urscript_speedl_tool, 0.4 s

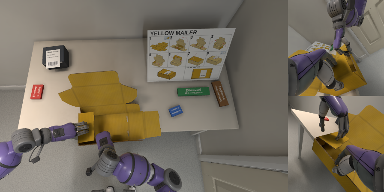R -177 861 48, 1 100 -4, -40 4 91, 0, tips 16 42 124, 20 56 125, 4 51 124, -12 46 120. L -294 815 94, 22 96 20, -94 26 -23, 60, tips 15 -9 124, 21 -84 125, 4 -85 125, -12 -85 122. Base. Camera 1721, 1 95 32, 100 -1 0

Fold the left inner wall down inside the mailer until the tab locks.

speedl(in_tool([-0.005, 0.005, 0.000, -0.01, 0.00, 0.00]), a=5) # right
rq_move(255) # right
set_thumb([0.000, 0.000, 0.000]) # right
set_index([0.000, 0.000, 0.000]) # right
set_middle([0.000, 0.000, 0.000]) # right
set_ring([0.000, 0.000, 0.000]) # right
speedl(in_tool([0.001, 0.000, 0.000, -0.01, 0.00, 0.01]), a=5) # left
rq_move(94) # left
set_thumb([0.000, 0.000, 0.000]) # left
set_index([0.000, 0.000, 0.000]) # left
set_middle([0.000, 0.000, 0.000]) # left
set_ring([0.000, 0.000, 0.000]) # left
set_base([0.000, 0.000, 0.000])
